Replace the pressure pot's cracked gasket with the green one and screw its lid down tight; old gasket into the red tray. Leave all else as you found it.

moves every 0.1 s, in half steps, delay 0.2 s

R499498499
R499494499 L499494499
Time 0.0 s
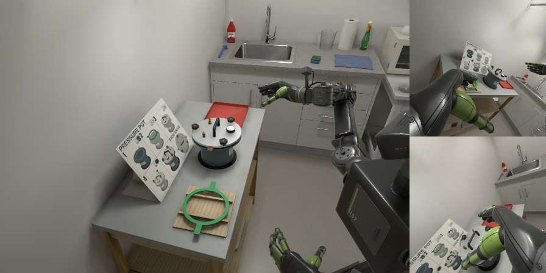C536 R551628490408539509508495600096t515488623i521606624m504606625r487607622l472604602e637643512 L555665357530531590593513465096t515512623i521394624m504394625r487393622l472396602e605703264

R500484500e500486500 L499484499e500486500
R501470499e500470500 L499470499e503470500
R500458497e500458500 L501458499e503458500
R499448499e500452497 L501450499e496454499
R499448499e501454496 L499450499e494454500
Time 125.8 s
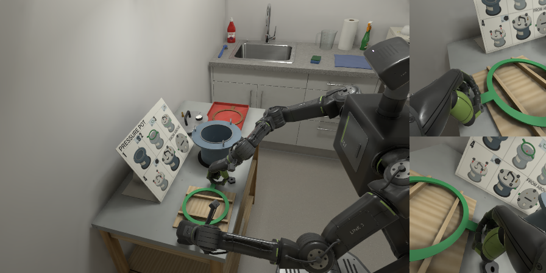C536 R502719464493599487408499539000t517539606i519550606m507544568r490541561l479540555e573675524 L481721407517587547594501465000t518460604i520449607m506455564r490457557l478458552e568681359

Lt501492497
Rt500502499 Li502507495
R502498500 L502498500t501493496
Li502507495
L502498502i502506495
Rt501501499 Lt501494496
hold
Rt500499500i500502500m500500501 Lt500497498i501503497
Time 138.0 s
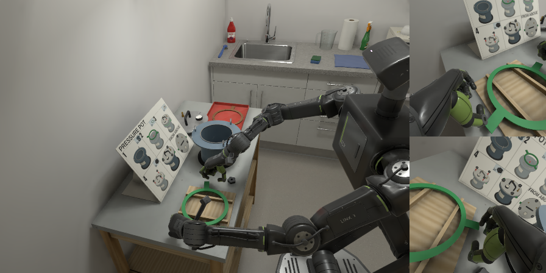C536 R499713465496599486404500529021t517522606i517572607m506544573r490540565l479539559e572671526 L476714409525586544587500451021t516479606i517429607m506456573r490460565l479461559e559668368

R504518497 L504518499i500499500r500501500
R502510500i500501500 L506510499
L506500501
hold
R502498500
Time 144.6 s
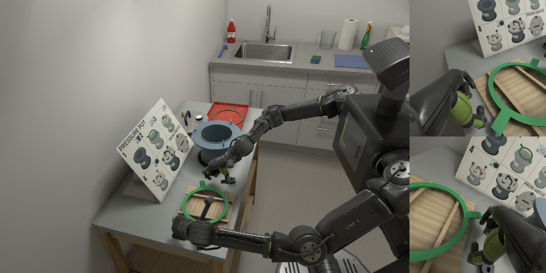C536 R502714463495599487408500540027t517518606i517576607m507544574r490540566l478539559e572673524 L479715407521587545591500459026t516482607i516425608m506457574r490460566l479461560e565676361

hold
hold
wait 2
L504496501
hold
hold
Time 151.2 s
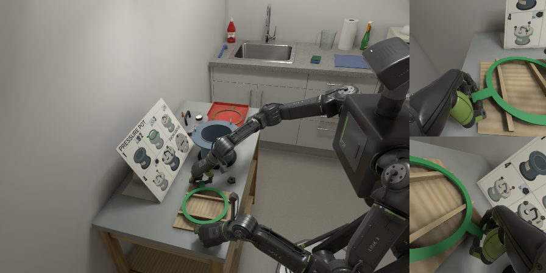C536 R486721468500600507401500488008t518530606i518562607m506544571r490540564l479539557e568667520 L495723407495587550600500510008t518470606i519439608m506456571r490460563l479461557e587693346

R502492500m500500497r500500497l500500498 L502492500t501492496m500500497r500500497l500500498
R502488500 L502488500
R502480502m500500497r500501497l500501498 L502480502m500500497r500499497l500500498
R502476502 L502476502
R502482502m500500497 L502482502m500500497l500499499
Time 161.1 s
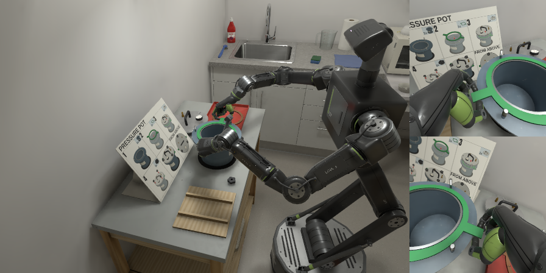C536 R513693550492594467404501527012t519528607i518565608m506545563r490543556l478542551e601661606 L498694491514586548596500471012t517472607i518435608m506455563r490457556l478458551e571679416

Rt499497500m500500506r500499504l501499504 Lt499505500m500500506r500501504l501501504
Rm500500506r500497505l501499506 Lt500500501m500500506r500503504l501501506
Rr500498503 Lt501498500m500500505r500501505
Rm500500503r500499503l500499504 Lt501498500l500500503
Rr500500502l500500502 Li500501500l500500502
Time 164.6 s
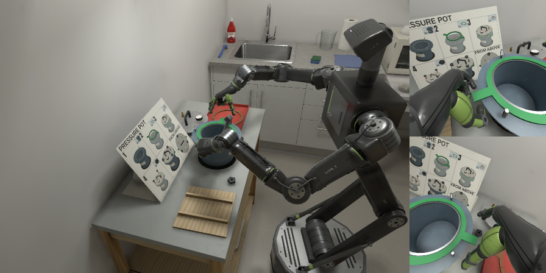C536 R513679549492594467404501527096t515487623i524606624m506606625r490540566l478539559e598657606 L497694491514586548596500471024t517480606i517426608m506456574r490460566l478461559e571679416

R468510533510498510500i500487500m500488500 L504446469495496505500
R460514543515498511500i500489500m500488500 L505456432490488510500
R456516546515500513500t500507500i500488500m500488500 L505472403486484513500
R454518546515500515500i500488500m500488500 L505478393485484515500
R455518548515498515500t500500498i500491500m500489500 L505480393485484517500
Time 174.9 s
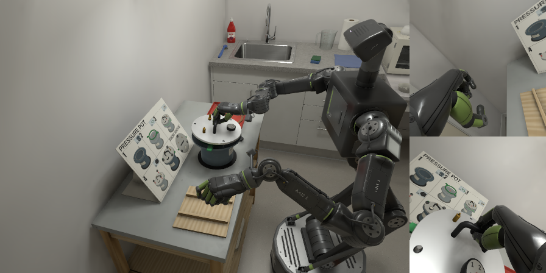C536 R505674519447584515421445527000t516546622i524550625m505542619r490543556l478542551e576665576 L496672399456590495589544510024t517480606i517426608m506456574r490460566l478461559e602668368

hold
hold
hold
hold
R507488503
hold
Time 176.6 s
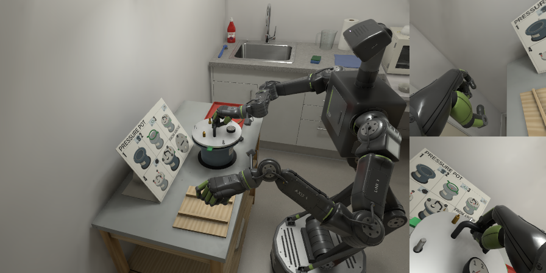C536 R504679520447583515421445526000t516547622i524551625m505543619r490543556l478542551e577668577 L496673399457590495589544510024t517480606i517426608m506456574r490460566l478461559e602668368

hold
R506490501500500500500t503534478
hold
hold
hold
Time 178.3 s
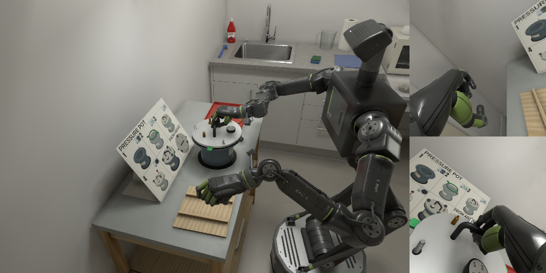C536 R503678520447583515421445527000t516543620i526554626m504544619r490543556l478542551e577668577 L496672399456590495589544510024t517480606i517426608m506456574r490460566l478461559e602668368

R503502504t499483502i500514500m501527503r500498507l500499504
Ri498506500m502511502r500500504l500499502
Rt501497501m502501501r500500504l501498504
Rt501499501i498500500m501497501r500500502
Rt501500501m501498500r500500502l501499503
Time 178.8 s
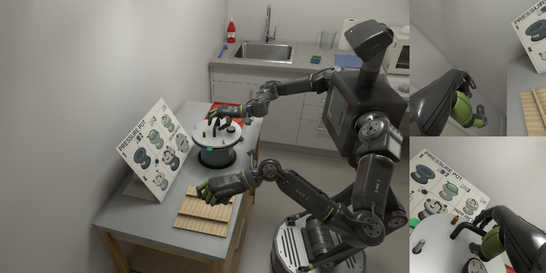C536 R504678520447583515421445527039t514521623i526573626m504576625r490541562l478540555e577667577 L497672399456590495589544510024t517480606i517426608m506456574r490460566l478461559e602668368

Rr500500502l500500502
hold
Rm500499500r500499501
Rt501501500i499499499
hold
R502500502m501500500
R500500502
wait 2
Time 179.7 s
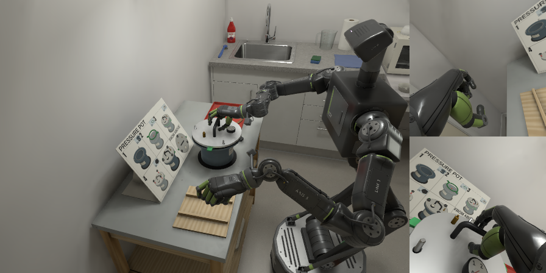C536 R504678520447583515421445527036t515521624i524572625m506572625r490540566l479539559e577668577 L497672399456590495589544510024t517480606i517426608m506456574r490460566l478461559e602668368

hold
R520482498t500490500i500510500m500510500
R537464493
R537444493499494496500
R526430499500490492500
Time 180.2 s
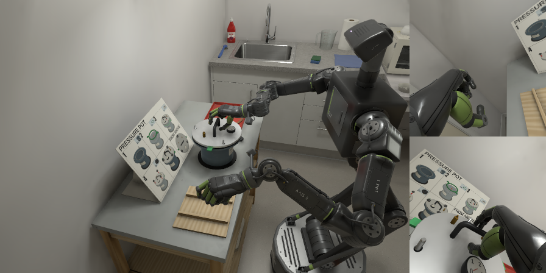C536 R506676519447583515421445527044t515518624i524577625m507577625r490540566l479539559e577667577 L496672399456590495589544510024t517480606i517426608m506456574r490460566l478461559e602668368

R507428517503482485500e495450525
R491442536504472479500
R480484563502470477500
R475528578500472480500
R471548587502474481500
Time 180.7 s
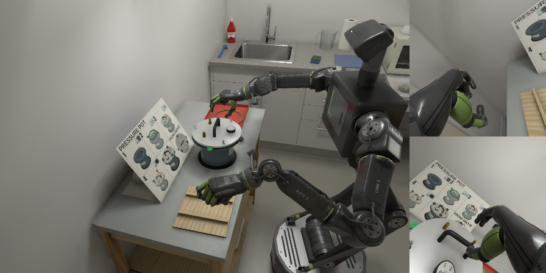C536 R509661523456590508411455511056t515511624i524582625m507582625r490540566l479539559e576658582 L497672399456590495589544510024t517480606i517426608m506456574r490460566l478461559e602668368

R471550587503474483500
R472552585500474482500
R472554585502474481500
R472554583502474481500
R475562576502474481500
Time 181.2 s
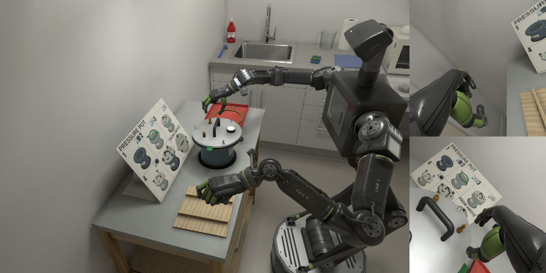C536 R501675546473596501405473486056t515511624i524582625m507582625r490540566l479539559e589658599 L497672399456590495589544510024t517480606i517426608m506456574r490460566l478461559e602668368

R479576559502474481500
R487588535502472481500
R495596515504472481500
R499596506505474483500e478520472
R502582500502482487500e483518475
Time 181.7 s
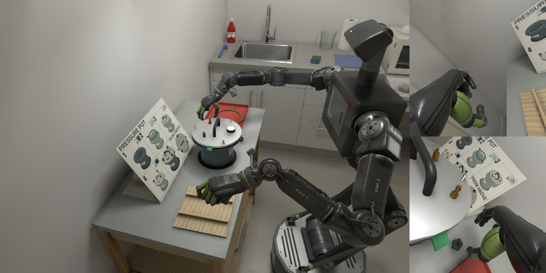C536 R495695561492600499408492462056t515511624i524582625m507582625r490540566l479539559e592659600 L497672399456590495589544510024t517480606i517426608m506456574r490460566l478461559e602668368

R502566500501492494500
R504538501
hold
R502496502
hold
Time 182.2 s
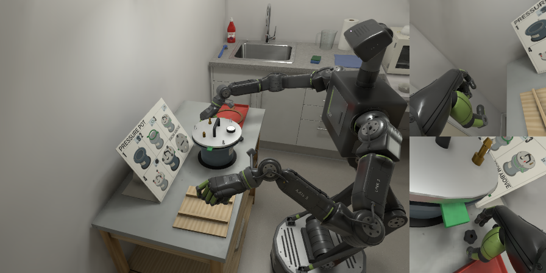C536 R495713561500600500413500452056t515511624i524582625m507582625r490540566l479539559e589665595 L497672399456590495589544510024t517480606i517426608m506456574r490460566l478461559e602668368

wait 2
R502498500
R502498498500498500500
hold
R502496500
hold
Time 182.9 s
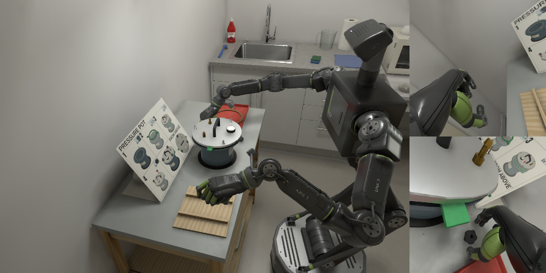C536 R495713561500600500413500451056t515511624i524582625m507582625r490540566l479539559e588665595 L497672399456590495589544510024t517480606i517426608m506456574r490460566l478461559e602668368

hold
R502518502500508500500t500513500i500488500m500488500
R502534502500514500500
R502532500t500512500i500488500m500488500
R500520500t500508500i500495500
R502510500t500497500i500496500
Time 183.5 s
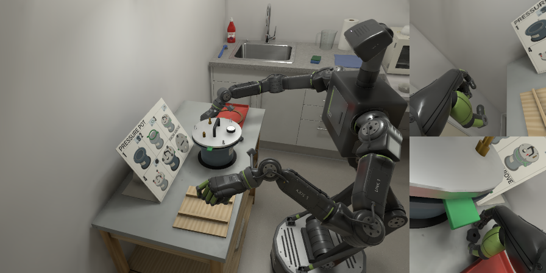C536 R495718561500600500410500456035t515522624i524571625m507572625r490540566l479539559e589666594 L497672399456590495589544510024t517480606i517426608m506456574r490460566l478461559e602668368

Rt500501500i500499500m500498499
Rt500508498i499497499m499495498r500501498l500500498
R502498502t501517496i499494498m499493497r500500497l501500497
hold
Rt501516496i500492498m500491498r500500497l501501497
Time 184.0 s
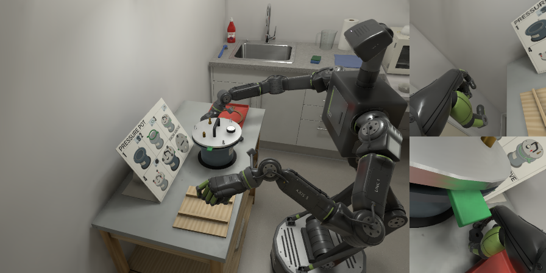C536 R495720561500600500410500456030t515523624i523568625m506569625r490540565l478539558e589668594 L497672399456590495589544510024t517480606i517426608m506456574r490460566l478461559e602668368

Rr500500497
Rl500500498
Rr500500497l500500498
hold
R502494500r500501497l500501498
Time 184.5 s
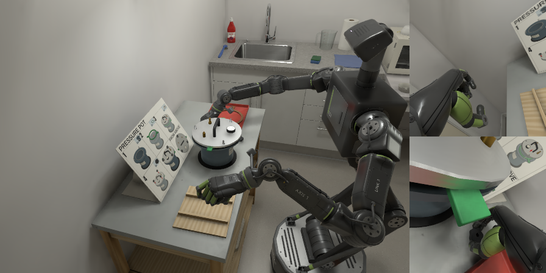C536 R495720561500600500410500456028t515524624i524567625m506569625r490540561l479540554e589668594 L497672399456590495589544510024t517480606i517426608m506456574r490460566l478461559e602668368

R502470500500502500500
R498444498500504500500
R476428484500506502500r499501498l500501499
R453426467500506502500
R436432454500508500500
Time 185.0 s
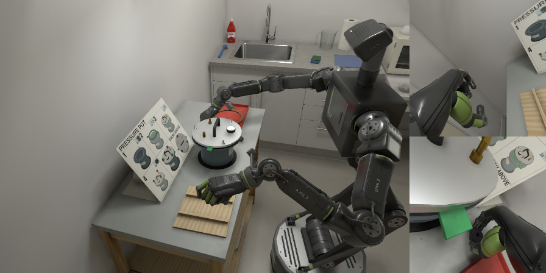C536 R494712560500600500409500458028t515524624i524566625m506568625r490541558l479541552e589665594 L497672399456590495589544510024t517480606i517426608m506456574r490460566l478461559e602668368

R431436449500508500500r500502499l500501499
R434434446502508500500
R444428444502508500500
R469424439500510502500
R495420436500510502500e481456467
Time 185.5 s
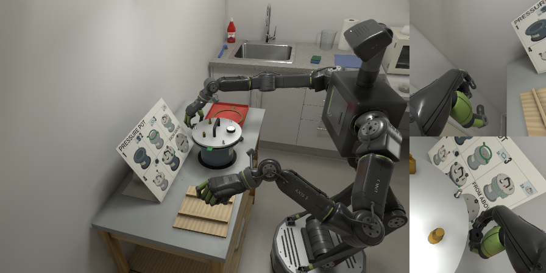C536 R476694547501600500406501465028t515524624i524566625m506568625r490543556l478542551e573656578 L496672399457590495589544510024t517480606i517426608m506456574r490460566l478461559e602668368

R518420435500508502500
R531424439500508502500
R531446451500506500500
R524470465500504500500
R515486481
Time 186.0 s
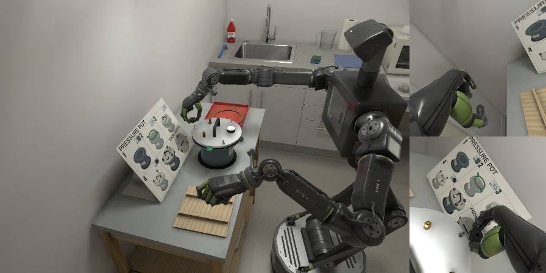C536 R479673528499600500404500473028t515524624i524566625m506568626r490543556l478542551e567644570 L497672399456590495589544510024t517480606i517426608m506456574r490460566l478461559e602668368

hold
R503498504
hold
hold
hold
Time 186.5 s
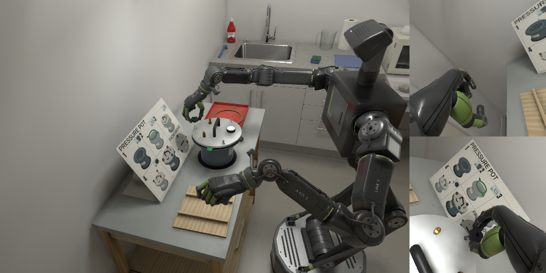C536 R480672526499600500403500474028t515524624i524566625m506568626r490543556l478542551e567644570 L497672399456590495589544510024t517480606i517426608m506456574r490460566l478461559e602668368

hold
R505498503
hold
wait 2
R504510497
R503524493
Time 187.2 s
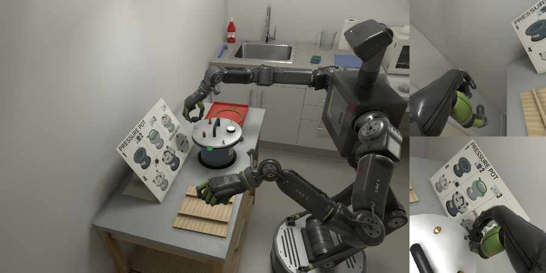C536 R480672526500600500403500474028t515524624i524566625m506568626r490543556l478542551e567644570 L497672399456590495589544510024t517480606i517426608m506456574r490460566l478461559e602668368

R499524494
R498516498
R504506499
R508502500
R509500504
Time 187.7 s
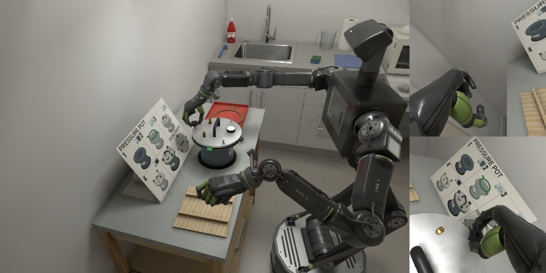C536 R479677524500600500403500474028t515524624i524566625m506568625r490543556l478542551e567646569 L497672399456590495589544510024t517480606i517426608m506456574r490460566l478461559e602668368

R507500507
R502502508
R497502507
R498502502
R502504500
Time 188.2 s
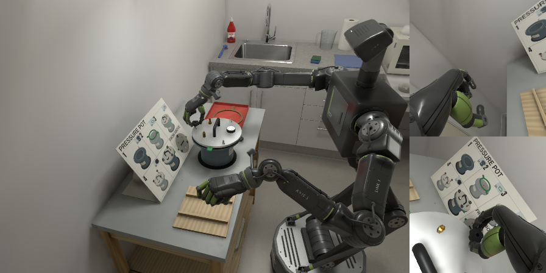C536 R480677525499600500403499474028t515524624i524566625m506568625r490543556l478542551e568647570 L497672399456590495589544510024t517480606i517426608m506456574r490460566l478461559e602668368

hold
hold
R498502500
R496502501
R500500498
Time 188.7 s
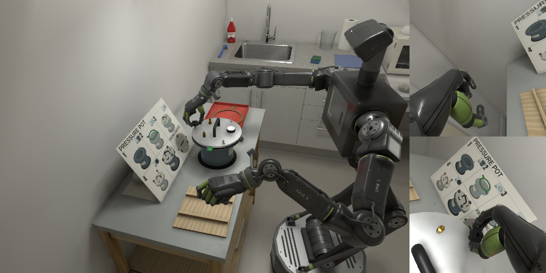C536 R480677525499600500403499474028t515524624i524566625m506568625r490543556l478542551e568647570 L497672399456590495589544510024t517480606i517426608m506456574r490460566l478461559e602668368

R505496495t502516496i498494499m500492497
R509496496
R510496500
R511496502
R509496506
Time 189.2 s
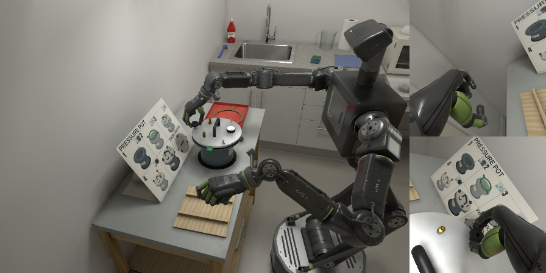C536 R480678524499600501403500474028t515524624i523567625m506569625r490543556l478542551e568647569 L496672399456590495589544510024t517480606i517426608m506456574r490460566l478461559e602668368

R508496509
R504496509i499492498m500489496
R499498506
R497498505
R498496500
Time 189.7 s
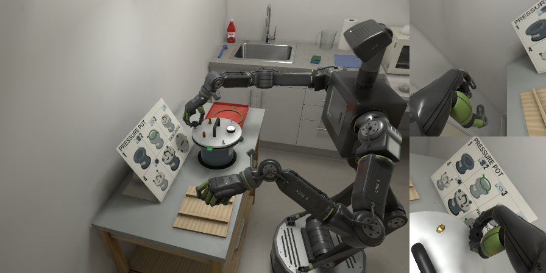C536 R480677525499600500403499474028t516525624i523568625m507569625r490543556l478542551e568647570 L497672399456590495589544510024t517480606i517426608m506456574r490460566l478461559e602668368

R498496498
R502498500
R506498501
hold
R506498501
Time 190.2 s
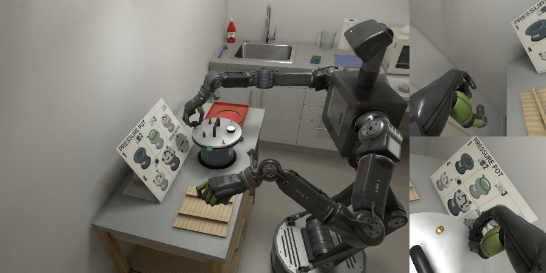C536 R480677525500600500403500474028t516524624i523567625m507568625r490543556l478542551e567647569 L497672399456590495589544510024t517480606i517426608m506456574r490460566l478461559e602668368

hold
hold
R505506503
R505514503500506498500t500516496m499491497
R505512503500528498500e499498494
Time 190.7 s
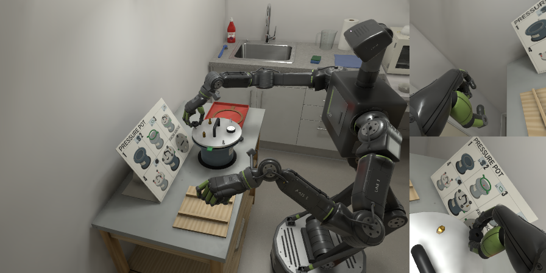C536 R480677525499600500403499474028t516524624i523567625m507568625r490543556l478542551e568647570 L496672399456590495589544510024t517480606i517426608m506456574r490460566l478461559e602668368

R504506501500552500500e495492487
R504500501500564502500
R505500503500562500500
R505496503500538500500
R505496503500514500500
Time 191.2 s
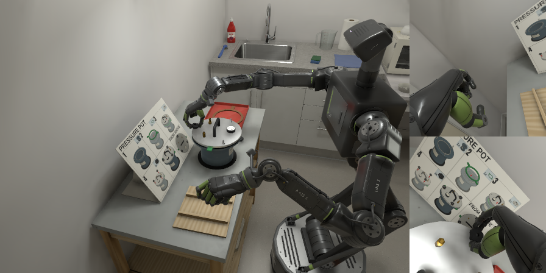C536 R480680525500600500401500512028t515525624i523567625m506569625r490543556l478542551e567647567 L496672399456590495589544510024t517480606i517426608m506456574r490460566l478461559e602668368

hold
hold
R504498501t501507499i499496499m500495498
R500498500500500500500t499500500i500499500m500499500
R489500506t500498500i500502500m500502500
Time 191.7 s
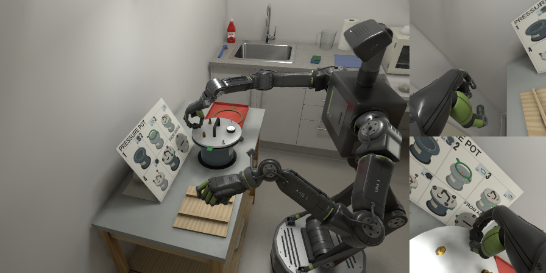C536 R480680525499600500403500523028t515525624i523567625m506569625r490543556l478542551e566646565 L497672399456590495589544510024t517480606i517426608m506456574r490460566l478461559e602668368

R477502509t500497500i500505500m500505500
R469502490t501496500i500509500m500507500r500499502l500499501
R478502470t501500500r500496504l501497503
R522500465r500499505l501498506
R567498476t501503500r500499503l501499504
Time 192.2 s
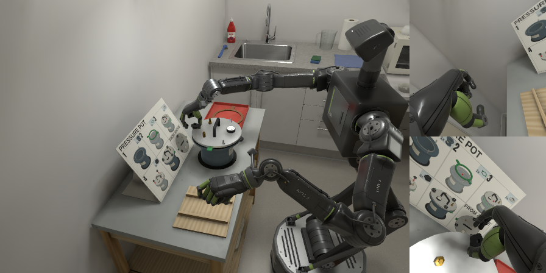C536 R475681522500600500403500523046t514514624i523575625m506576625r490542557l478541552e564645556 L497672399456590495589544510024t517480606i517426608m506456574r490460566l478461559e602668368

R560496514r500501505l500500503e513512553
R527494545t500501500l500500502e511498543
R520498561502502498500m498493499
R520500559m497488498r500500502l500500502
R483500550m498486498
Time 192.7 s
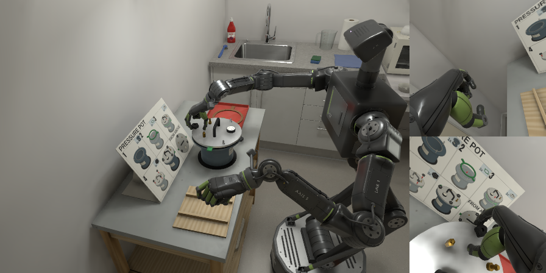C536 R483681523499600500403499522051t515517624i525580626m508586627r490541564l478540557e567647567 L496673398457590495589544510024t517480606i517426608m506456574r490460566l478461559e602668368

R443498530i498488500m500495499
R451496491i500495500m501501500r500499501l501500501
R477498458i500499500
R485498446i500501500
R489498445t507504500i500502500l500499501
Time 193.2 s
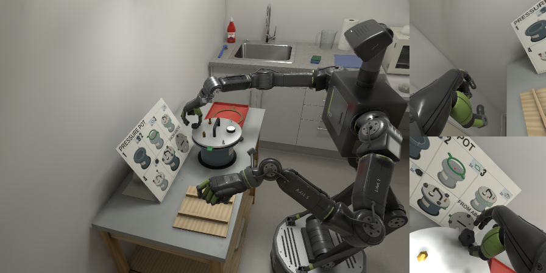C536 R477681530501600500403501524044t511515624i524574626m506574625r490541565l479540559e566646564 L497672399456590495589544510024t517480606i517426608m506456574r490460566l478461559e602668368

R526498456t509510500
R565498477t504507500e511516543
R558498515t501502500e515512556
R528498547t499500500e516504548
R521500563
